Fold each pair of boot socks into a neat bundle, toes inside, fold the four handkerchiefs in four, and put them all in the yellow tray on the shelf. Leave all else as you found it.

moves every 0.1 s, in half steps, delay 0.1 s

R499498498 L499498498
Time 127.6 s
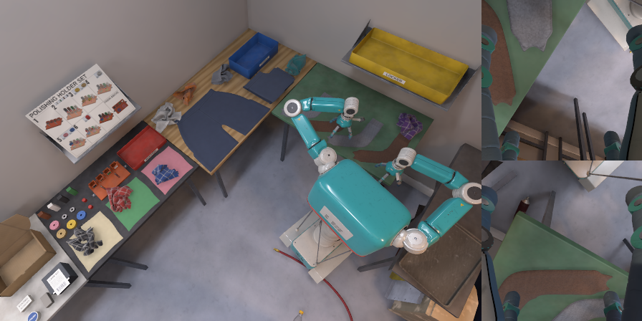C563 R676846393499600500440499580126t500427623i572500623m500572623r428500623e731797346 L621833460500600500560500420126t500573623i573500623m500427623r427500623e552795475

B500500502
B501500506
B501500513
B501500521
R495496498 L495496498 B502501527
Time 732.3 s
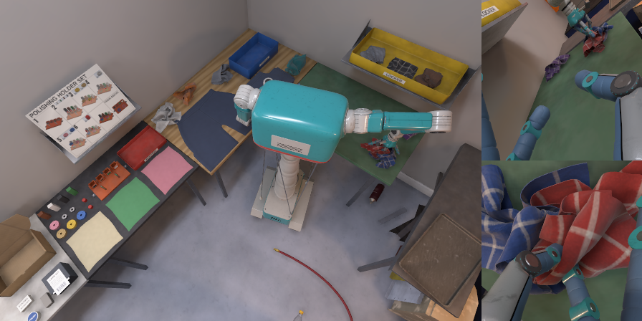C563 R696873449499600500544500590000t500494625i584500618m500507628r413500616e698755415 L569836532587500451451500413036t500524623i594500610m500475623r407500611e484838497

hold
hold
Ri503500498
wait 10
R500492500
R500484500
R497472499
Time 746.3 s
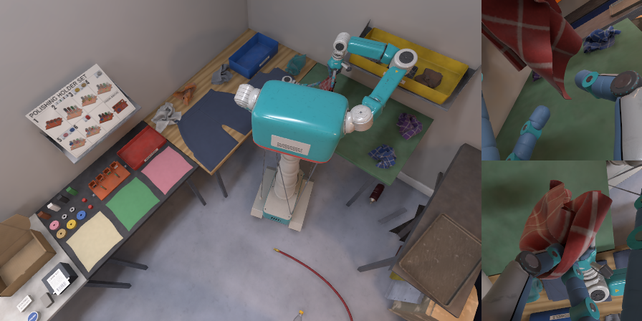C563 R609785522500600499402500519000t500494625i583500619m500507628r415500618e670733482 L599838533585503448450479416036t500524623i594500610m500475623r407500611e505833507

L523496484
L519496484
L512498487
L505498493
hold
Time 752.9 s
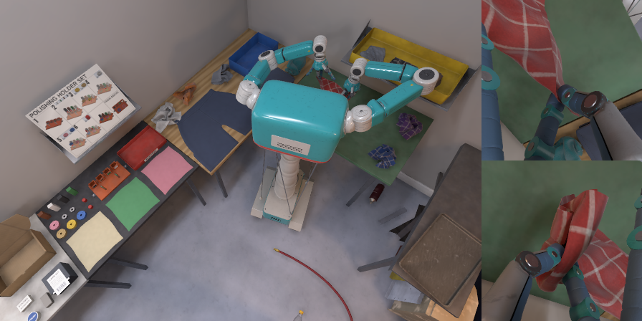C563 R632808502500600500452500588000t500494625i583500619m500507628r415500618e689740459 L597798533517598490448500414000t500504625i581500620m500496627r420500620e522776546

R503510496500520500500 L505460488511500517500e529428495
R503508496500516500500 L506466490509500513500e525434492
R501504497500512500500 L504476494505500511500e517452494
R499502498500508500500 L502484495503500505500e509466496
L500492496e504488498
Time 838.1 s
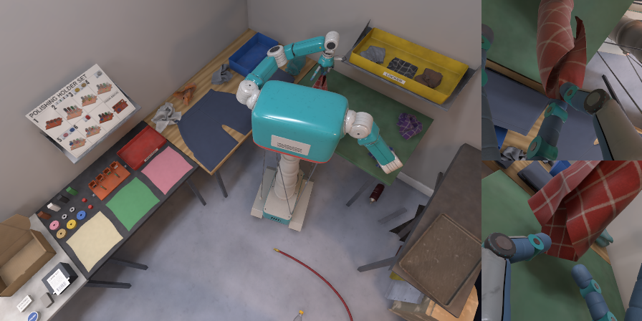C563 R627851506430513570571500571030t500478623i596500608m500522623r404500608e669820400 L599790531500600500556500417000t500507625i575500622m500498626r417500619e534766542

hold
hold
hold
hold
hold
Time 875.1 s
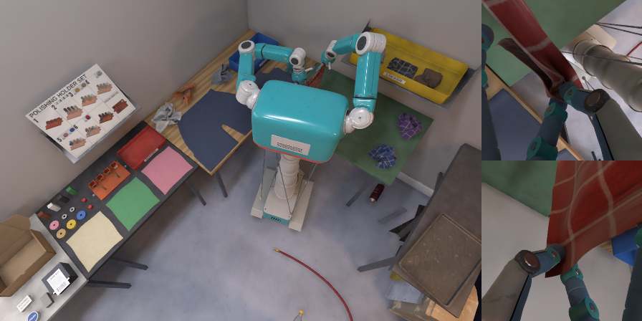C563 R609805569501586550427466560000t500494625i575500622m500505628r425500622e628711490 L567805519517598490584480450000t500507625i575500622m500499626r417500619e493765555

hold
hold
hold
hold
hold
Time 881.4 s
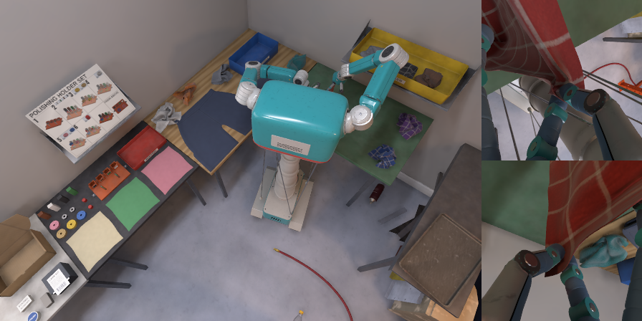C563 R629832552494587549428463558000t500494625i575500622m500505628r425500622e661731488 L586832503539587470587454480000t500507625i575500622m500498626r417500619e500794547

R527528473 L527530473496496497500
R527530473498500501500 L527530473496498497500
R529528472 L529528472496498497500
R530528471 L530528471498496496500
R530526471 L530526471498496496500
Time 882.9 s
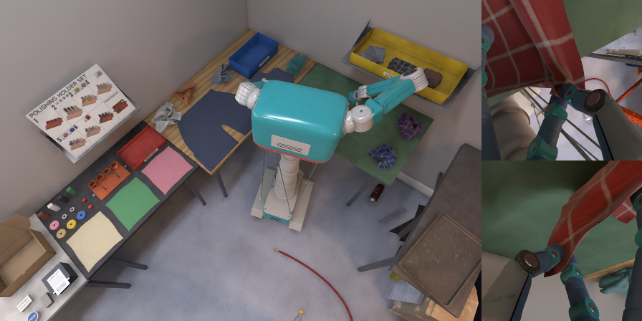C563 R654853530494588548428463559000t500494625i575500622m500505628r425500622e686749468 L612853480546582466585448491000t500507625i575500622m500498626r417500619e522811528

R536508469501498502500 L535508467
R534506469 L534506469
R530504471500500500500 L529504472
R522502478 L522502478
R515500486 L515500486
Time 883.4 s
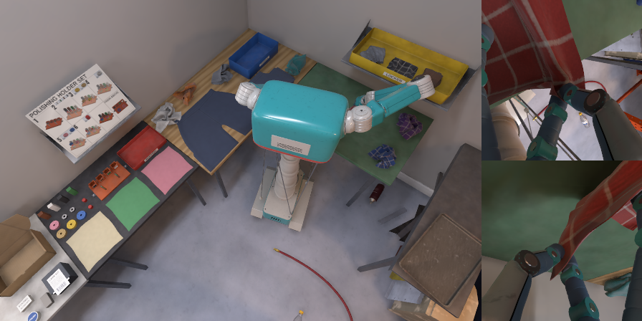C563 R664855522493587548428462558000t500494625i575500622m500505628r425500622e691751459 L621855472546582466585448491000t500507625i575500622m500498626r417500619e531811521

R509500491 L509498491
L504498496
R501496497
hold
hold
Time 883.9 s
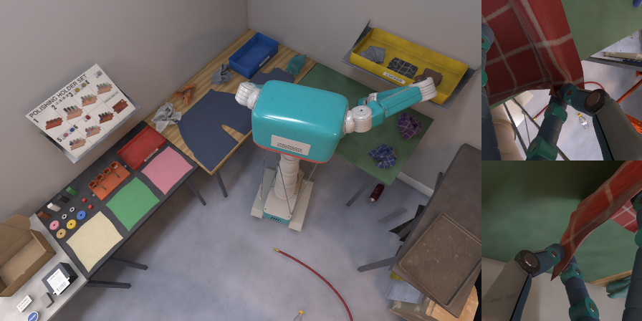C563 R666856519493588548428463558000t500494625i575500622m500505628r425500622e692751457 L624856470547582466585448491000t500507625i575500622m500498626r417500619e534811518

R496498502
R493498504 L496498502502500499500
R487498506e494500514 L491498504503502501500
R482498509 L487498506503502501500
R476496514 L487498509504502500500
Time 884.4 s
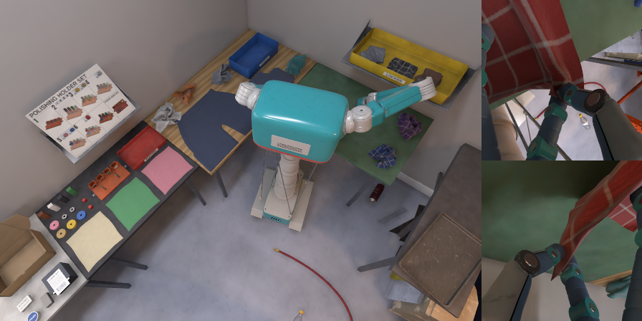C563 R665856520493588548428463558000t500494625i575500622m500505628r425500622e692751458 L623856471546582467585448490000t500507625i575500622m500498626r417500619e533811519

R472498516 L484500513
R471498517 L480500514504500500500
R469498518 L478502513504502500500
R470498520 L478502513504502500500
R470498520 L478502513504502500500
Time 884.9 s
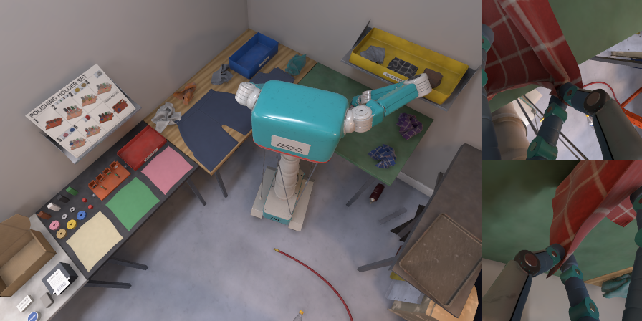C563 R658856525493588548428463558000t500494625i575500622m500505628r425500622e689752464 L618856474546583469585449487000t500507625i575500622m500498626r417500619e530811522

R469500518 L476504514506502499500
R469502518 L476504514506502499500
R470504520499500503500 L474506515505502502500
R471506522 L472506516505502502500
R471508519499500503500 L472508516506502499500
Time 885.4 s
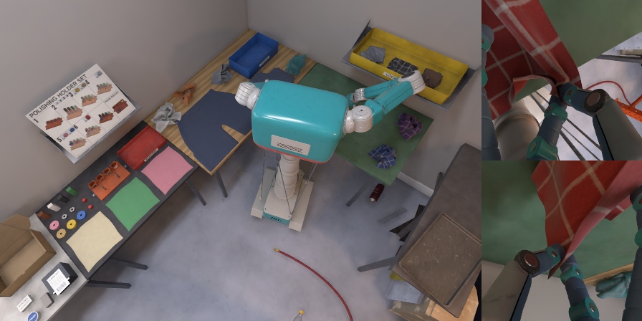C563 R650857530493588548428462558000t500494625i575500622m500505628r425500622e685754471 L613858478546585472584449483000t500507625i575500622m500498626r417500619e524811526

R471510519 L471510514506502499500
R471510519499502503500e477510530 L471512514506502499500
R472512516 L474512515507502501500
R475512517497500504500 L475514513507502501500
R477514516496500506500 L475516513507502501500
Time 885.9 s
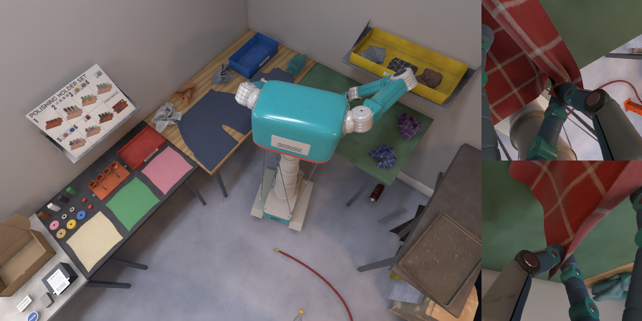C563 R642861536491588547430461560000t500494625i575500622m500505628r425500622e680758478 L605861483545586477584450478000t500507625i575500622m500498626r417500619e518811530

R476518514496502506500 L475518513506502499500
R473522513496502506500 L477520512506502499500
R476522514497502508500 L479522511507502501500
R479524513496502509500 L477522512507502501500
R481526512496502509500 L479524511507502501500
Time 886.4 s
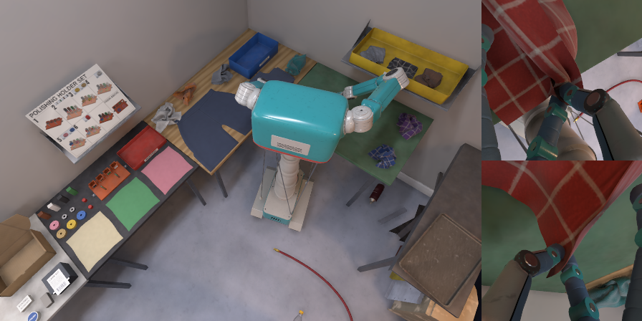C563 R635866540486589544433459562000t500494625i575500622m500505628r425500622e674762484 L598867487545588482584452474000t500507625i575500622m500498626r417500619e512813531

R481524512496500509500 L480524510506502499500
R483526511496502509500 L480524510504502500500
R485526510494502510500 L484524508
R487524506494502510500 L487522506
R492518506496502506500 L489518505
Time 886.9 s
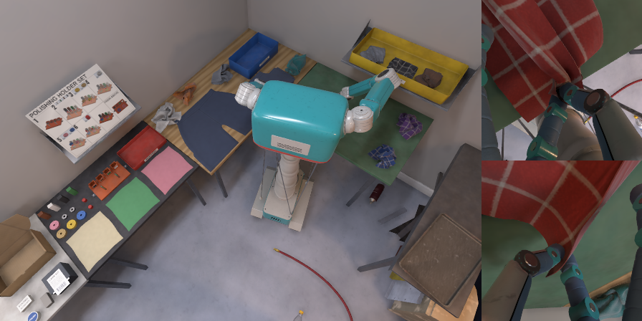C563 R630874543479589540438456565000t500494625i575500622m500505628r425500622e668767489 L593874490544588485583453471000t500507625i575500622m500498626r417500619e507814531

R495512503498502505500 L492510502
R496504502 L496506500
R499500498498500501500
R499498498
hold
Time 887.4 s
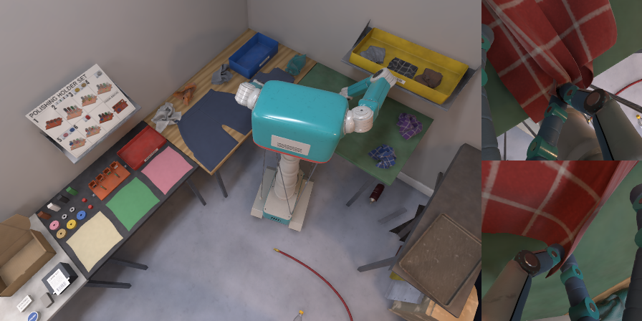C563 R629878545475589538440455567000t500494625i575500622m500505628r425500622e664769492 L592878491544588485583453471000t500507625i575500622m500498626r417500619e506815531

hold
hold
hold
L499496498502502499500
R501494497501500497500 L501494497502504499500
R503488496502498495500 L503490496503508496500
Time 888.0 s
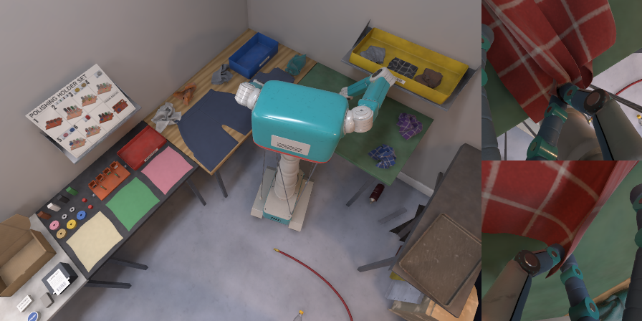C563 R628878545475589538440455567000t500494625i575500622m500505628r425500622e663769492 L592878491544588485583453470000t500507625i575500622m500498626r417500619e506815531

R504484494504498494500 L504486496504512496500
R507480492504498491500 L506482495506518495500
R510478488504498489500 L510478493506520495500
R512476489504496487500 L513478491505522493500
R512476489504496487500 L515478490507522492500
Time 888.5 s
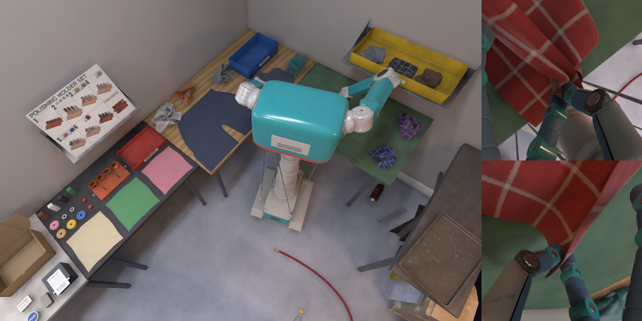C563 R631873543482590540436459564000t500494625i575500622m500505628r425500622e668767489 L594873490546587483576451456000t500507625i575500622m500498626r417500619e508812533

R514474488504498489500 L515476490508522494500
R516474487504498489500 L517476489508522494500
R519474484504498489500 L520474490508522494500
R521472483504498491500 L521472487505520493500
R522472482503498492500 L524472486505518493500
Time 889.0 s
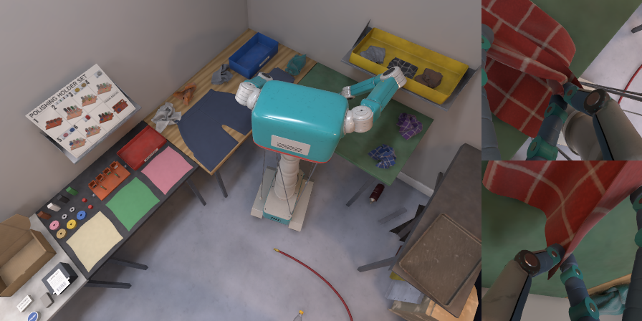C563 R636867540491590543430464561000t500494625i575500622m500505628r425500622e672762486 L599867487548585479561450439000t500507625i575500622m500498626r417500619e514807536

R524472481503498492500 L526472485506518495500
R529474481502498490500 L528472484506520495500
R530476480502498490500 L529476481506520495500
R528480479503498492500 L527480482506518495500
R528482479504498494500e517484480 L527482482506518495500e533478495
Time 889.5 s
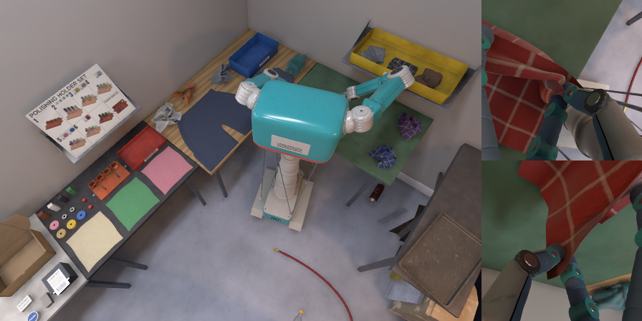C563 R643861535497589545426468559000t500494625i575500622m500505628r425500622e677756481 L606861483548584475547451426000t500507625i575500622m500498626r417500619e522801536

R528486479 L527484482505516493500e532480493
R528488479 L529486481505514493500
R529490477 L528490479504514496500
R529490477 L528490479504514496500
R530490476 L528490479504514496500
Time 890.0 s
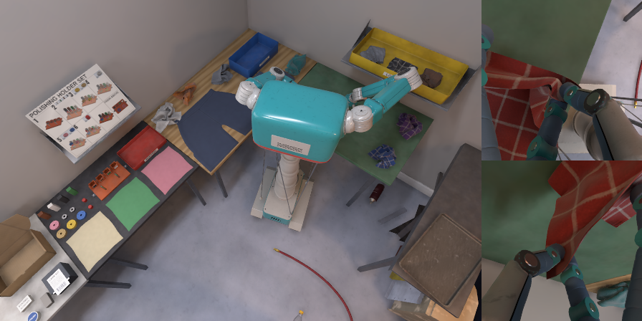C563 R651858529499589546425469558000t500494625i575500622m500505628r425500622e682753475 L613858478549583472533453418000t500507625i575500622m500498626r417500619e530796534

R530492476 L528490479504514496500
R530492476 L529492478504512496500
R529494477 L527492478504512496500
R526496480 L523494479504510496500
R521496483 L519496484504508498500
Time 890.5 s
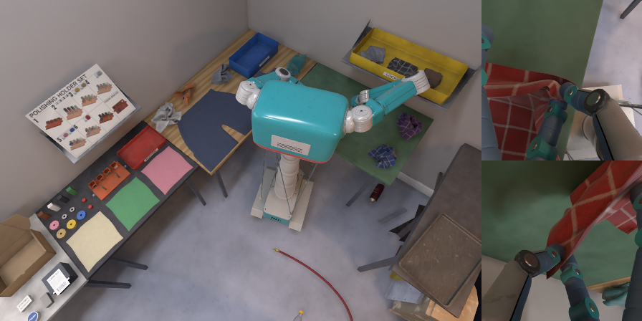C563 R659856523499589546425469558000t500494625i575500622m500505628r425500622e687750467 L621856472549582470521455413000t500507625i575500622m500498626r417500619e538793529

R514496488e511504481 L512496489502506499500
R508498494e510508484 L508496494
L503498496502502499500
hold
R499496498
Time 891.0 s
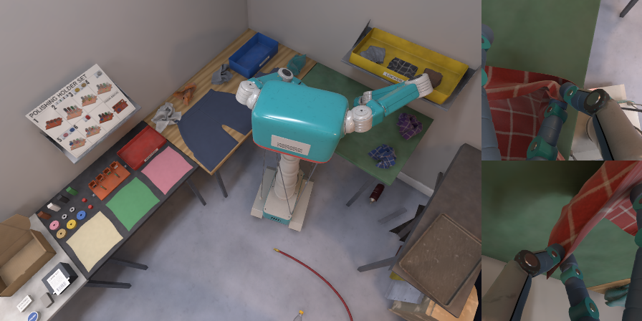C563 R662857521499589546425469558000t500494625i575500622m500505628r425500622e690751462 L624856470548582469518456412000t500507625i575500622m500498626r417500619e542792526

hold
hold
L500496500498498501500
R499494498 L498494501
R501490497499502498500 L495490503496494502500
R503484496499506498500 L493486504496490504500
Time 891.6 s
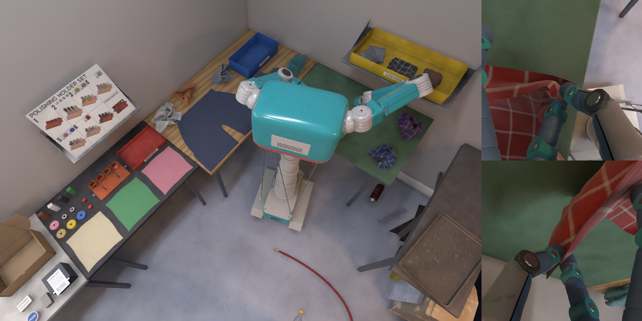C563 R662856521499589545425469558000t500494625i575500622m500505628r425500622e690751462 L623856470548582469519456412000t500507625i575500622m500498626r417500619e541792527

R502480495501506497500 L492482506492484506500
R502476495501508497500 L490478507490480507500
R503474492501508497500e504492487 L489476510489478510500
R503474492499510498500e508494480 L488474511489478510500
R504474491499510498500 L489472510489476510500
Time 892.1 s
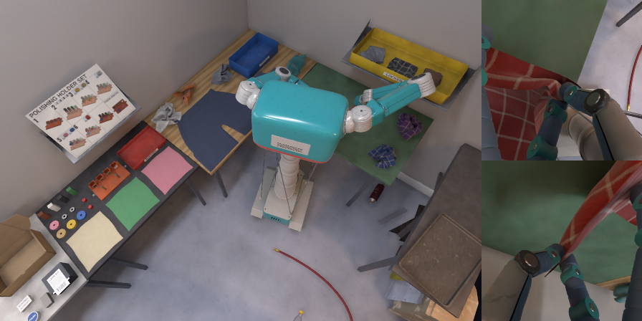C563 R663851520504589545428471563000t500494625i575500622m500505628r425500622e690748460 L621851473547583470536451421000t500507625i575500622m500498626r417500619e539792529

R503472492501508497500 L489474510489476510500
R502472490500508496500 L489474510489476510500
R504474489498510496500 L488474508489478510500
R504474489499510498500 L488474508489478510500
R504474489499510498500 L489474510491476509500
